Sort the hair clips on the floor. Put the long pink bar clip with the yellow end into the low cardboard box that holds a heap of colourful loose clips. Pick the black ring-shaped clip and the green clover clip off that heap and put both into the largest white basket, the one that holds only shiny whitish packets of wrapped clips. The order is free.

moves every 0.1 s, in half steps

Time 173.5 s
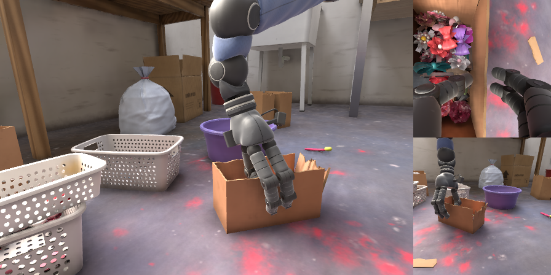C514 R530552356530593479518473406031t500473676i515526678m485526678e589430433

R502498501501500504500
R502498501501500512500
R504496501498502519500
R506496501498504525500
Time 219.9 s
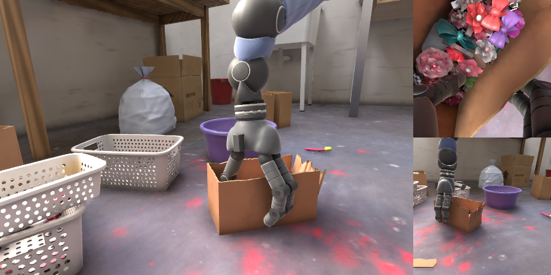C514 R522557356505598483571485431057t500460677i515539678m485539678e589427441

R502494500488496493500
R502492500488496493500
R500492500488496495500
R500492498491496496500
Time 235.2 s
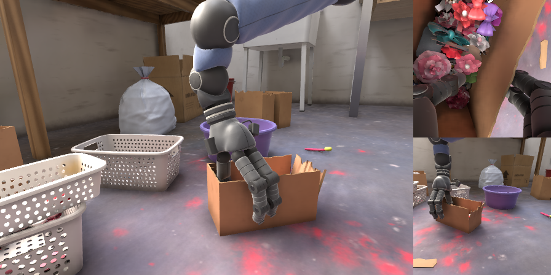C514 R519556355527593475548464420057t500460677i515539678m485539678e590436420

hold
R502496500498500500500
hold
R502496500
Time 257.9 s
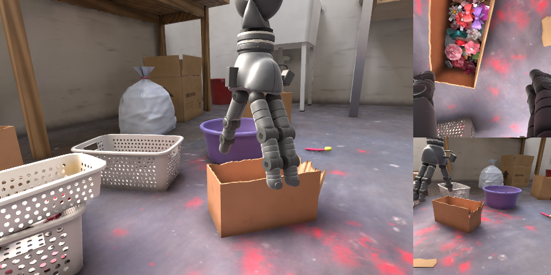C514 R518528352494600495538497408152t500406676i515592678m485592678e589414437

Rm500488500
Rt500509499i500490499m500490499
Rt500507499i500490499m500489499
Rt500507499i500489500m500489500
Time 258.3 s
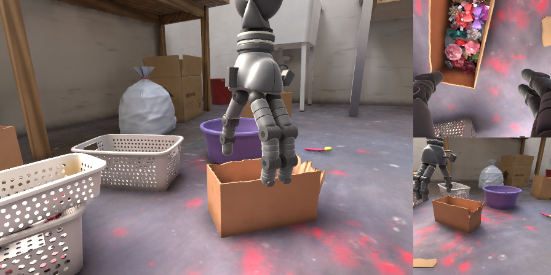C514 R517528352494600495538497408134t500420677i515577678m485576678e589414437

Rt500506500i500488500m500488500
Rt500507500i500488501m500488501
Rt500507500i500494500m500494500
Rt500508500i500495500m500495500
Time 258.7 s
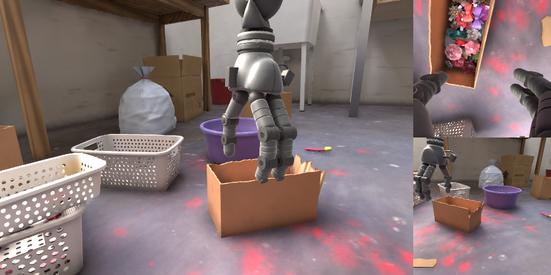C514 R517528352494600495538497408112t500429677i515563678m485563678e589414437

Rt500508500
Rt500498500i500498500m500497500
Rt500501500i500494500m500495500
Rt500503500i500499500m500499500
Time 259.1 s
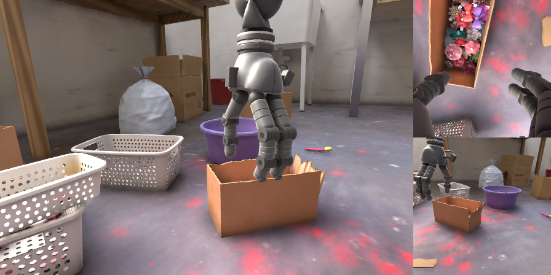C514 R518528352494600495538497408104t500433677i515559678m485559678e589414437

Rt500504500i500498500m500499500
Rt500504500i500502500m500502500
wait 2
Rt500505500i500494500m500494500
Rt500512500i500488500m500488500
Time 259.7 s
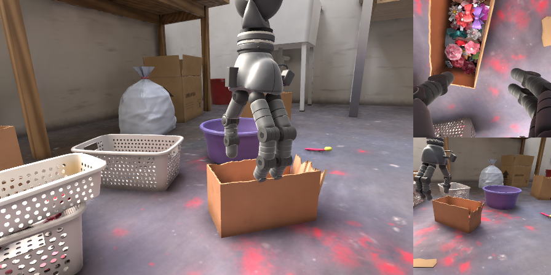C514 R518528352494600495538497408096t500440677i515558678m485558678e589414437

Ri500488500m500488500
Rt500509500i500495500m500495500
Rt500505500i500495499m500495499
hold
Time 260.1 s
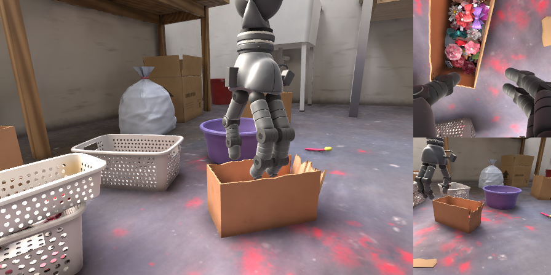C514 R518528352494600495538497408074t500451677i515547677m485547677e589414437

Rt500501499i500498500m500498500
Rt500505499i500496500m500496500
Rt500502500i500498500m500498500
Rt500505500i500495499m500496499
Rt500499499i500501499m500501499
hold
Rm500502500
Rt500503494i500496492m500496492
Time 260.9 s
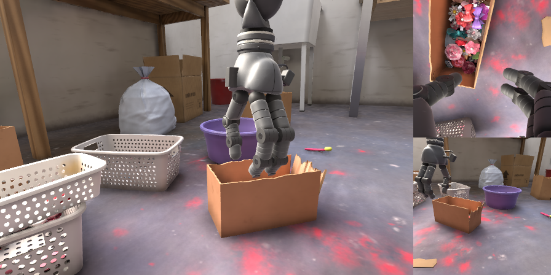C514 R517528352494600495538497408070t500453675i515545676m485545676e589414437

Rt500505492
Ri500495493m500496493
Rt500503496i500501500m500501500
Rt500502501i500499501m500498501
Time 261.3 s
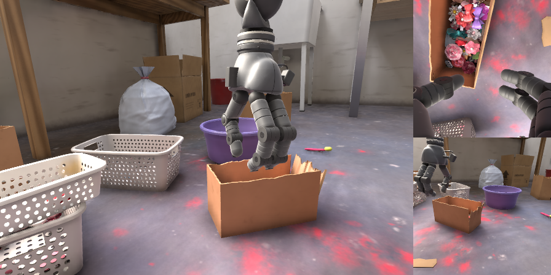C514 R518528352494600495538497408059t500459667i515541670m485541670e589414437

Rt500500499i500499497m500498497
Rt500501500i500499499m500499499
Rt500502500i500498499m500498499
Rt500501498i500501500m500501500
Rt500501500i500498499m500498499
Rt500503499i500497498m500497498
Rt500499500i500501500m500501500
Rt500501499i500499500m500499500
Rt500499496i500497493m500497493
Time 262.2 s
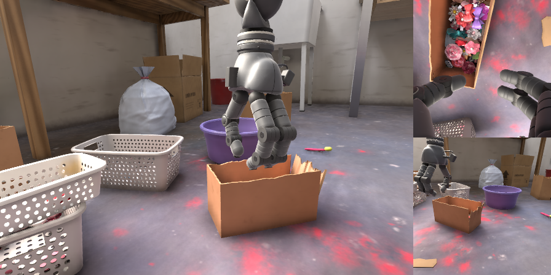C514 R518528352494600495538497408054t500462666i515538667m485538667e589414437

Rt500503493m500497493
Ri500499497m500499497
Rt500502499i500501502m500501502
Rt500499500i500500499m500500499
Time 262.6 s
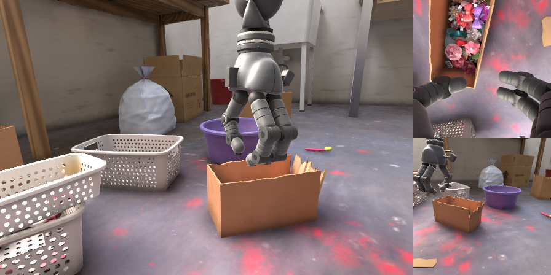C514 R518528352494600495538497408049t500464660i515535663m485535663e589414437

Rt500499502i500499499m500499499
Rt500500502i500497498m500497498
Rt500500499i500500499m500500499
Rt500501499
Rt500503497i500499499m500499499
Rt500501499i500501500m500501500
Rt500503498i500498499m500498499
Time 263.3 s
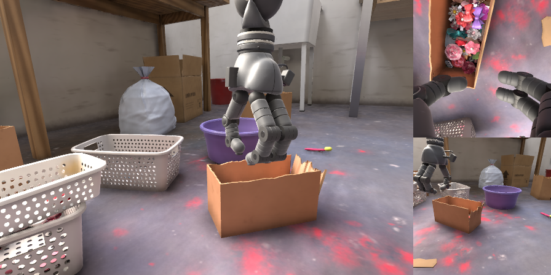C514 R517528352494600495538497408045t500466659i515533660m485533660e589414437

Rt500499499i500501500m500501500
R500498500t500497503i500504505m500504505
R502502501502492500500t500495504
R505506503502482501500
R507508502503474503500
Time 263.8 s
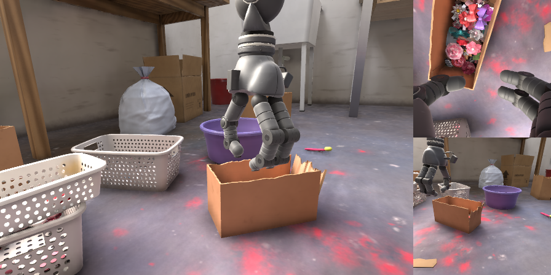C514 R518530352494600495547499412054t500462663i515538665m485538665e589413437

R509512504503468503500
R511512503503464503500
R510512506503464503500
R509512504503466503500
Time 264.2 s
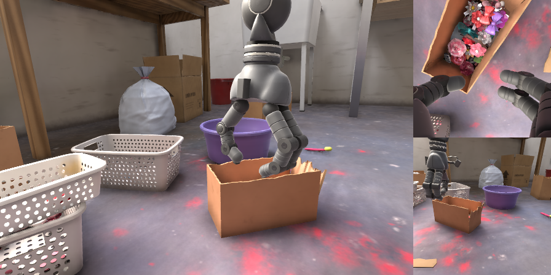C514 R520533353493600496569502428054t500461663i515538665m485538665e589413438

R509514504502466501500t500500501e500498498
R509516504502468501500e498498500
R507522502501474504500t500499501
R505540503500486502500
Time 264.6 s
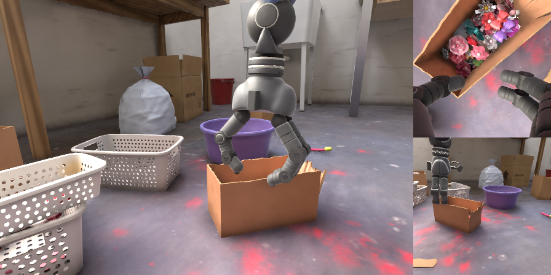C514 R522539354492600496583504444055t500461664i515538665m485538665e589412439

R502556500
R502562500
R500560502
R500550502
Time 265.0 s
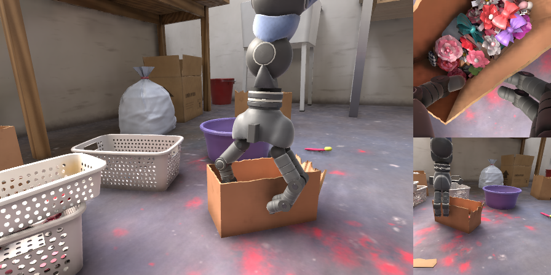C514 R522553354493600496583504445055t500460664i515538665m485538665e589421436

R500538502
R500518500
hold
hold
hold
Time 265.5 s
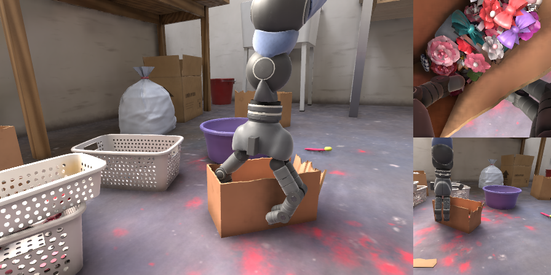C514 R522557354492600496583504445055t500460664i515538665m485538665e589425436

R502506500
R502516501
R502516501e500510490
R500510500
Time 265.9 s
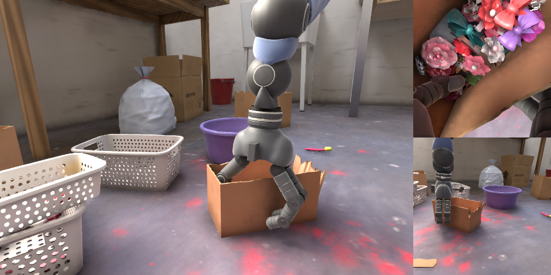C514 R522560355493600496583504444055t500460664i515538665m485538665e589426435

R500506498
R500506500500498502500
R503502497500494502500
R505498495499492502500
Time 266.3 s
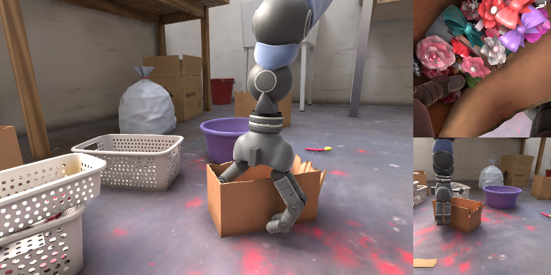C514 R522562354492600496584504446055t500460664i515538665m485538665e589426434

R505496495499490502500
R503496495499488502500
R505496495499488502500
R505496495499490502500
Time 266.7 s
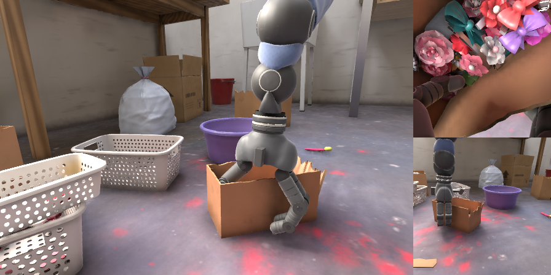C514 R523562353491599494588505454055t500460664i515538665m485538665e589426436

R501496496499494502500t500501500
hold
R502492500
R504488499498498500500
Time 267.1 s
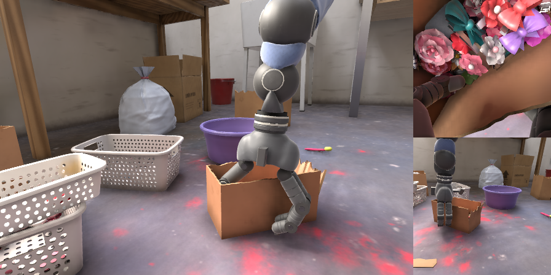C514 R523561352490599493589506456055t500461664i515538665m485538665e589425437

R506484499497498503500
R506484501497498503500
R504484499497498503500
R504486499
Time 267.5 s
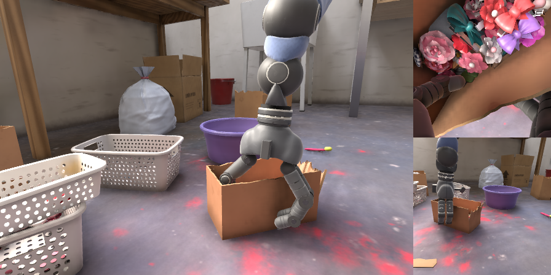C514 R524558352488599490590507457055t500460664i515538665m485538665e589423441

R504490499498500500500
R502496500
Rt500501499
hold
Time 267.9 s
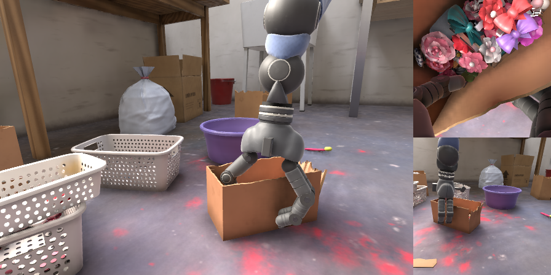C514 R525558352488599489590507457055t500461664i515538665m485538665e589423442

hold
hold
hold
R504494501500500502500
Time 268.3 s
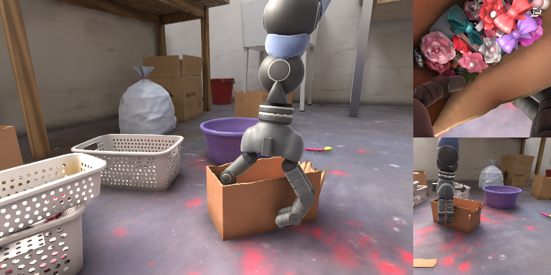C514 R525558352488599489590506457055t500461664i515538665m485538665e589423442

R509492502501500504500
R508490500501500504500
R508490500501500504500
R508492500499500504500
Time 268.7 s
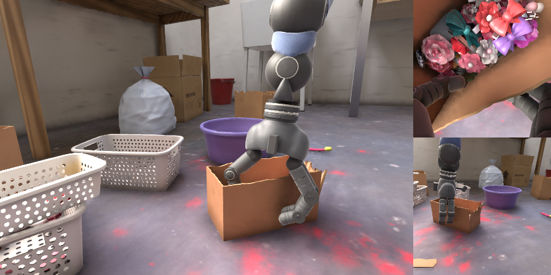C514 R526556352485598490590509457055t500461664i515538665m485538665e589422444

R508492500499500504500t500500501
R510492500501500504500
R508492500501500504500
hold
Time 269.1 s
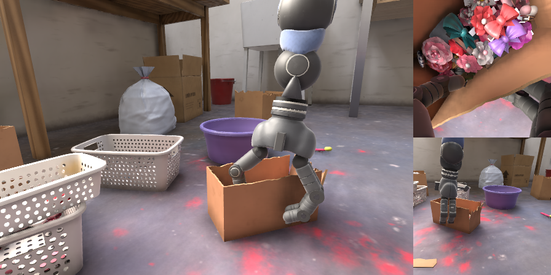C514 R528555352482598490589512457055t500460665i515538665m485538665e589421446

Rt500501499
hold
hold
hold
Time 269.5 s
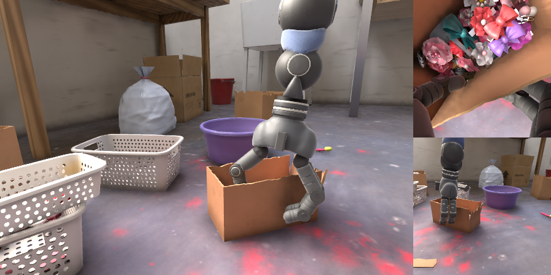C514 R528555352482598490589512457055t500461664i515538665m485538665e589421446

hold
R507498502
R511498503
R509496504
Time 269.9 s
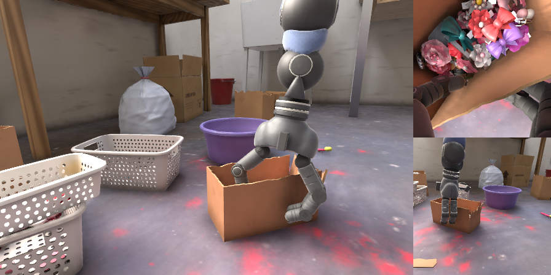C514 R529556353482598490589512457055t500461664i515538665m485538665e589421447

R507496502
R507496502
R507496502
hold
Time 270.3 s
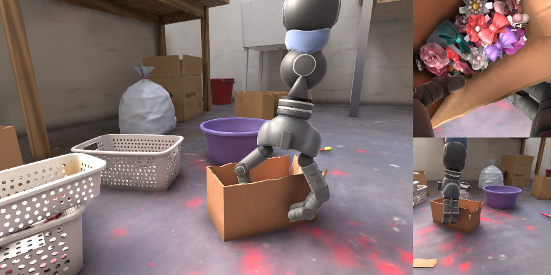C514 R531555354482598490589512457055t500461664i515538665m485538665e590421449

hold
hold
R499494502
R497490505
R495484505
